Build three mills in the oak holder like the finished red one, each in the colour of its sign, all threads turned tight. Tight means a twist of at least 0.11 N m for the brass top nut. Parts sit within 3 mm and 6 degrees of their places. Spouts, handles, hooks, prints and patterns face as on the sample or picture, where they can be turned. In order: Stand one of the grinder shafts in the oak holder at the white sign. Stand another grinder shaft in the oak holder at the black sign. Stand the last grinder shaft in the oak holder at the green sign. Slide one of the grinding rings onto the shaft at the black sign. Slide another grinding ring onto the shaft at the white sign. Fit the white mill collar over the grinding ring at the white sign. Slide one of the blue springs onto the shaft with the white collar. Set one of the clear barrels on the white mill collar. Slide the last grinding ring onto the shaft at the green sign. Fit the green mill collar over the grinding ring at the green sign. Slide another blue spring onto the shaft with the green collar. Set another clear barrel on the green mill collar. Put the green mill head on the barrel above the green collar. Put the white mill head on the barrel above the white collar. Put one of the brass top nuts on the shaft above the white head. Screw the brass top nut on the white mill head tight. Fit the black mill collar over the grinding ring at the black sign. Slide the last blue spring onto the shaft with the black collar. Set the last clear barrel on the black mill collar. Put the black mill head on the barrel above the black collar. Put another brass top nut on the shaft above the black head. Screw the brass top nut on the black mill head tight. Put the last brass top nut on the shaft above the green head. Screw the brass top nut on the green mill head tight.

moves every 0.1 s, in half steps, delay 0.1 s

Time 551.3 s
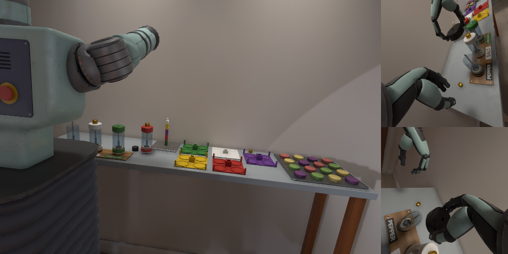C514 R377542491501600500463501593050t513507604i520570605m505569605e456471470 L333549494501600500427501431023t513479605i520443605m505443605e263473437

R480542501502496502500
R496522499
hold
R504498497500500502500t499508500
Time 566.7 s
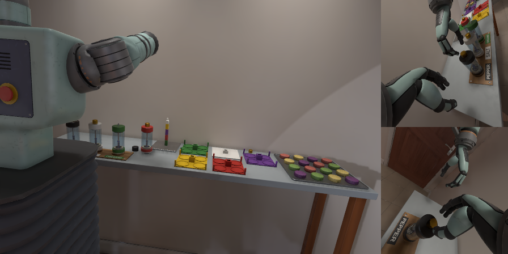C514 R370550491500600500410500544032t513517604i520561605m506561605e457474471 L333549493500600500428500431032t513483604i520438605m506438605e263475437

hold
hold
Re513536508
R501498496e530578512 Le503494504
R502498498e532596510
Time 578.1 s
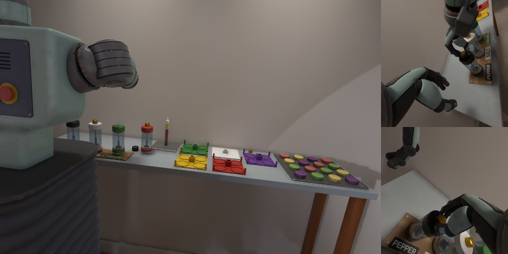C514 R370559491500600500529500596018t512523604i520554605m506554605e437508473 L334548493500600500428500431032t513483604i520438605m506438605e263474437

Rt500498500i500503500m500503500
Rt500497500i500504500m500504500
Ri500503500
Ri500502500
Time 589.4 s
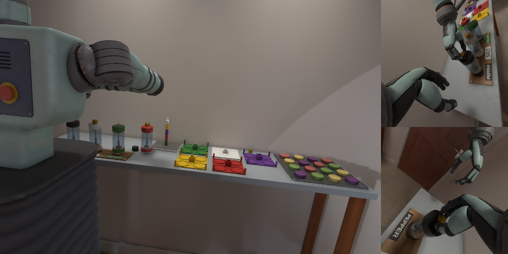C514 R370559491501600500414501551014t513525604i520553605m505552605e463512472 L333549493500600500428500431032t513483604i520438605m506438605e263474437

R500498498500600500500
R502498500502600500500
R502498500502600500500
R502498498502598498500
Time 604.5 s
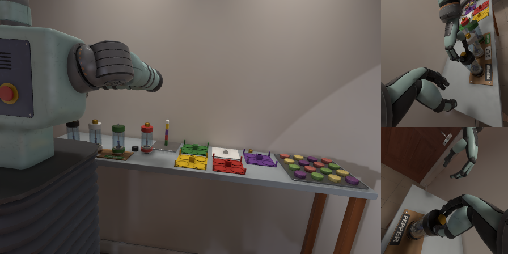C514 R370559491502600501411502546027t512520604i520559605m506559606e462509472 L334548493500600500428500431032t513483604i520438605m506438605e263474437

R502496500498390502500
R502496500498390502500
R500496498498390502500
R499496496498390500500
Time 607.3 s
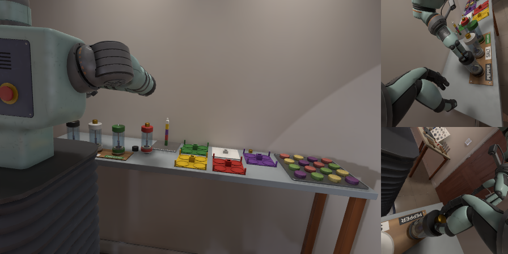C514 R370559492502600501405502470015t513525604i520553605m505553605e456513472 L334548493500600500428500431032t513483604i520438605m506438605e263474437

R501498496500608502500e534456502
R501498496500608502500
R502498498500608502500
R502498498502608502500
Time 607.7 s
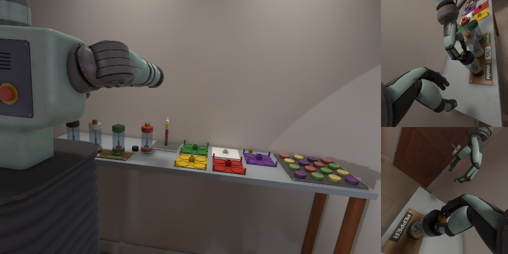C514 R370559491502600500413501549015t513525604i520553605m505553605e463505473 L333548493500600500428500431032t513483604i520438605m506438605e263474437

R502498498502608502500
R500498500502610500500
R500498500502608498500
R500498498502594498500
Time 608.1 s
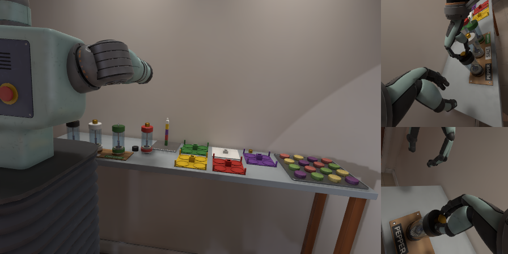C514 R370559491500600500476500597015t512525604i520553605m506553605e452502475 L333548493500600500428500431032t513483604i520438605m506438605e263474437

R502496498502578500500
R504496497502546500500
R504496497500516498500t503509497i499496499m500496498
Rt501503500i500499500m500498500
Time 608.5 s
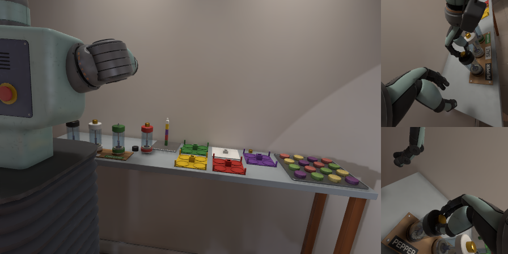C514 R369559492500600500523500597015t510525604i520553605m506553605e437495474 L333549493500600500428500431032t513483604i520438605m506438605e263474437

Rt500499500i500501500m500501500
Rt500499500i500501500m500501500
Rt501499500i500502500m500502500
Rt501498500i500503500m500503500
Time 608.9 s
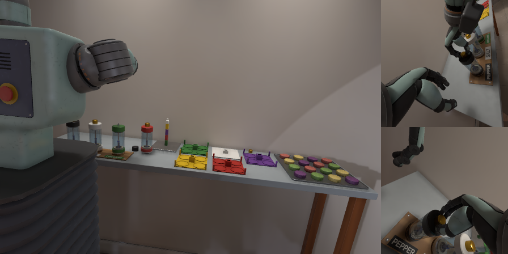C514 R370559492500600500523500597018t510523604i520554605m506554606e436495474 L334548493500600500428500431032t513483604i520438605m506438605e263474437

R502498498t501496500i500504500m500504500
Ri500503500
Ri500501500
Rt501499500i500501500m500502500
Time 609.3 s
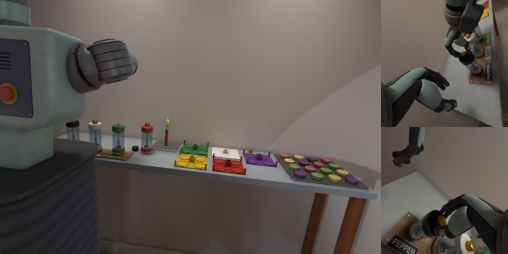C514 R370559492501600500523500597026t511520604i520558605m506558606e436495474 L333548493500600500428500431032t513483604i520438605m506438605e263474437

hold
Rt501500500
R502498498500496500500t501500500i500501500
R502498498500472500500t501500500
R502496498500446500500
R504496497500426500500
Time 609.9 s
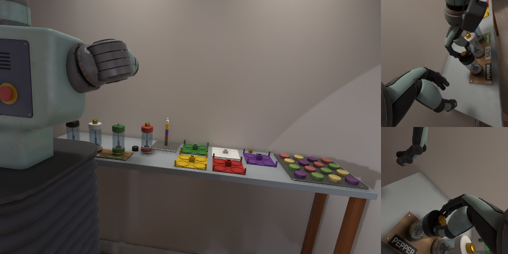C514 R369559492501600500508500600027t512520604i520559605m506559606e442498475 L333548493500600500428500431032t513483604i520438605m506438605e263474437

R504496497500412502500
R502496498500408502500
R502496498500408500500
R502496498500418500500
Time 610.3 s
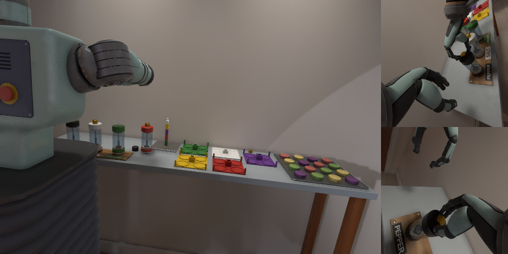C514 R370559491501600500453500589027t512520604i520559605m506559606e455504474 L334548493500600500428500431032t513483604i520438605m506438605e263474437

R500496498498434502500
R500496498498462502500
hold
R502498498500498500500
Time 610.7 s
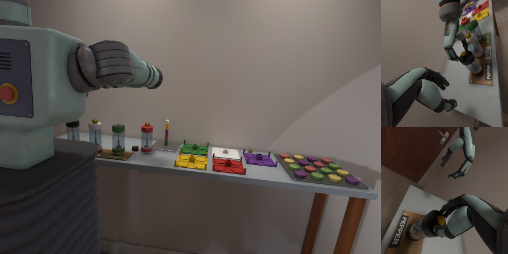C514 R369559491500600500417500556027t512520604i520559605m506559606e463506473 L333548493500600500428500431032t513483604i520438605m506438605e263474437

hold
hold
R504498497t500503500i500498500m500496500
R506498497t500505500i500496500m500494500
R504498497500500502500i500496500
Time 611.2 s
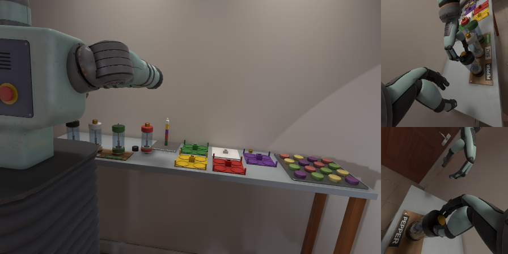C514 R370559491501600500417500556025t512521604i520558605m506558606e463506473 L333548493500600500428500431032t513483604i520438605m506438605e263474437

Rt500504500i500496500m500494500
Rt500504500i500496500m500494500
Rt500499500i500495500m500499499
Rt500502500i499500500m500498499
Rt501509498i499497499m499495498
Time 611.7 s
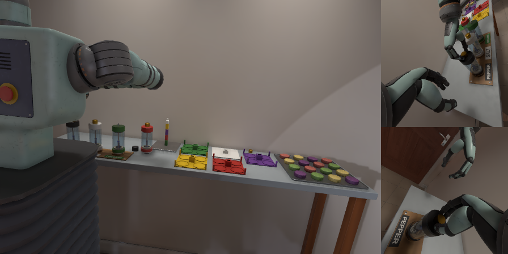C514 R370559491500600500417500556017t512523605i520553606m506552606e463506473 L333548493500600500428500431032t513483604i520438605m506438605e263474437

Rt502517495i499495498m499492497
R504498497500504500500t502515495
R504498497500518500500t501515495i499493498m500492497
R501496496500534500500t501514496
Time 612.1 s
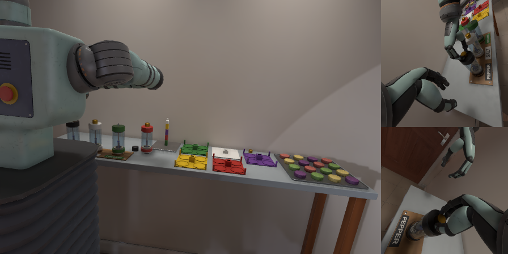C514 R370559492500600500419500559014t513526604i520554605m505551605e463506473 L333548493500600500428500431032t513483604i520438605m506438605e263474437

R502496498500544500500
R502496498500546500500
R502496498502544500500
R502498498502540500500
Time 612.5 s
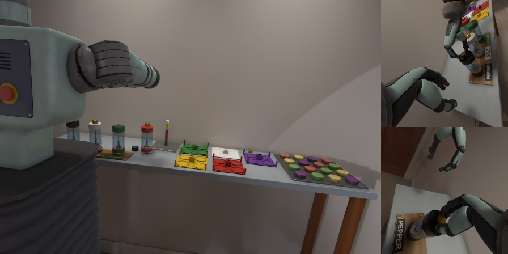C514 R370559491500600500445500583014t510525604i520552605m506552606e458505474 L333548493500600500428500431032t513483604i520438605m506438605e263474437

R502496498500526500500t505515495m499491496
R502496498t506517495i499493498m499490496
Rt506519493i498492497m499489495
Rt506520493
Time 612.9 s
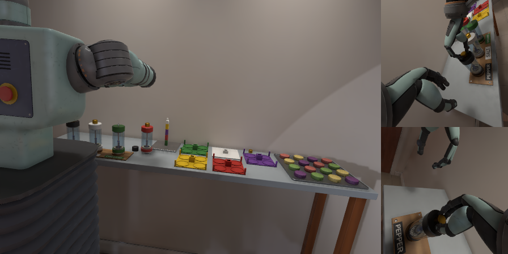C514 R370559491500600500455500589014t510525604i520552605m506552606e455505474 L333548493500600500428500431032t513483604i520438605m506438605e263474437

R502496498500502500500
R502496498500514500500
R502496498500526500500
R502496498500530500500
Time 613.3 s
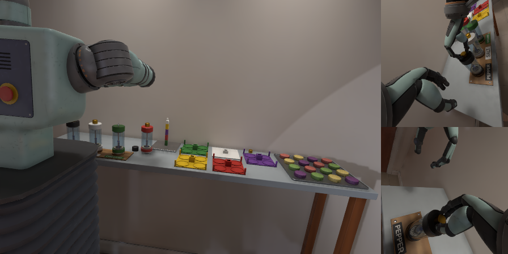C514 R370559492500600500461500592014t510526604i520552605m506552606e454505474 L333548493500600500428500431032t513483604i520438605m506438605e263474437

R501496496500530500500
R502496498500530500500
R502496498500526500500t507520493m499488495
hold
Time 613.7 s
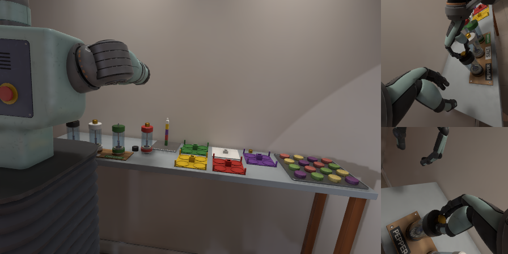C514 R370559491500600500482500598014t510526604i520552605m505552606e449503475 L333548493500600500428500431032t513483604i520438605m506438605e263474437

R501496496500504500500t505515495i499493498m500493497
Rt500504499i500496499m500501500
Rt497499500i500499500m501504501
Rt497498500i499500500m500505501
R502498498t498497500i499501500m500505501
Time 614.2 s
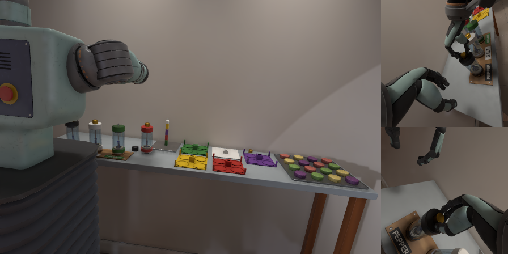C514 R370559491500600500486500599015t511525604i520555605m505550605e447502475 L333548493500600500428500431032t513483604i520438605m506438605e263474437

Rt499497500i500502500m500504501
Rt500495500i500505500m500507500
Rt502496500
Ri500502500
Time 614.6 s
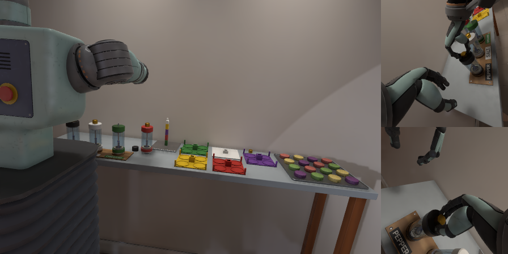C514 R370559491500600500486500599021t510522604i520557605m505555606e447502475 L333548493500600500428500431032t513483604i520438605m506438605e263474437

Rt502499500
hold
Rt501500500
R502496498500496500500
R502496498500474500500
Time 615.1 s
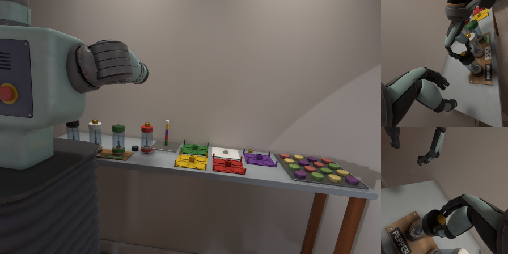C514 R370559491500600500486500599027t512519604i520559605m505559606e447502475 L333548493500600500428500431032t513483604i520438605m506438605e263474437

R502496498500446500500e544512496
R504496497500426500500
R504496497500416500500
R502496498500420502500
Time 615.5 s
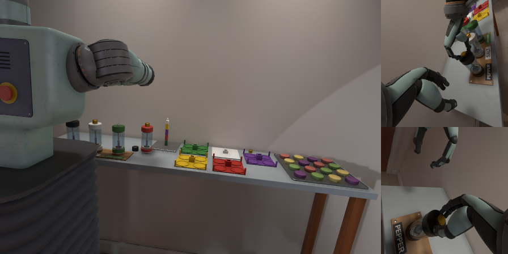C514 R370559491501600500445501584027t512519604i520559605m505559606e459505473 L333548493500600500428500431032t513483604i520438605m506438605e263474437

R502496498500434502500
R500496500500462502500
hold
hold
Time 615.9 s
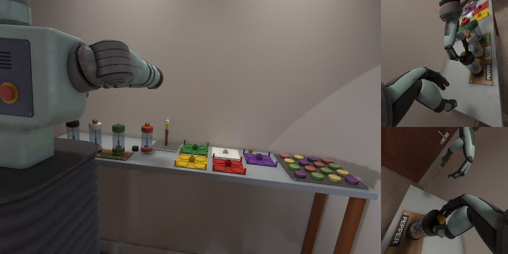C514 R370559492500600500418500557027t512519604i520559605m505559606e463506473 L334548493500600500428500431032t513483604i520438605m506438605e263474437

hold
R501498496500500500500t500503500i500497500m500496500
R501500496t500505500i500495500m500494500
Ri500495500
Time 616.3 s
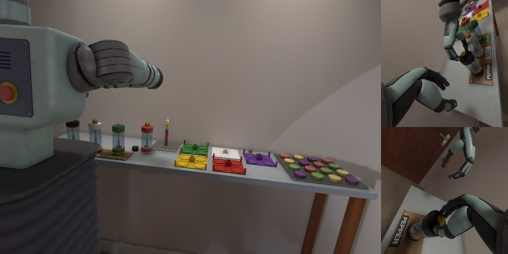C514 R370559491500600500417500556025t513520604i520558605m505558606e463506473 L333548493500600500428500431032t513483604i520438605m506438605e263474437

Rt500504500i500495500m500494500
Rt500504500i500495500m500494500
Rt500499500i500498500m500496500
R502498498t501507498i499497499m500497498
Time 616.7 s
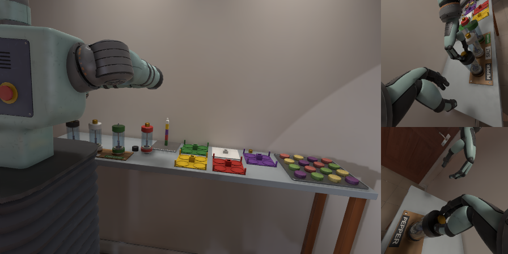C514 R369559491500600500417500556017t513523605i520553606m505552606e463506473 L333548493500600500428500431032t513483604i520438605m506438605e263474437

Rt502515495i499494497m500494496
Rt502521493i499492497m499492496
R502498498500502500500i499491497m499492496
R502496498500518500500m499491496
